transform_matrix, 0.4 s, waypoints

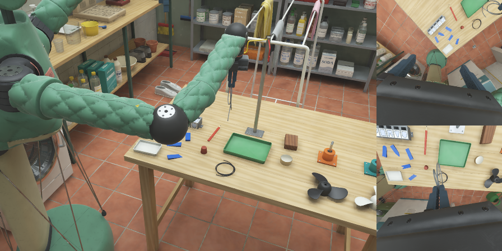R 866 -171 1177, 0 0 -100, 95 -31 0, 4. L 637 78 1438, 0 0 -100, 0 -100 0, 110. Camera 415 -1321 1850, 19 79 -59, 97 -23 1
right matrix: 0.311 0.950 -0.004 0.866 0.950 -0.311 0.000 -0.171 -0.001 -0.004 -1.000 1.177; gripper: 0.004
left matrix: 1.000 0.001 -0.002 0.637 0.001 -1.000 0.002 0.078 -0.002 -0.002 -1.000 1.438; gripper: 0.110

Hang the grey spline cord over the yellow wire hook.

right matrix: 0.083 0.997 0.001 0.872 0.997 -0.083 0.006 -0.067 0.006 0.001 -1.000 1.278; gripper: 0.000
left matrix: 1.000 0.001 0.000 0.637 0.001 -1.000 0.001 0.079 0.000 -0.001 -1.000 1.438
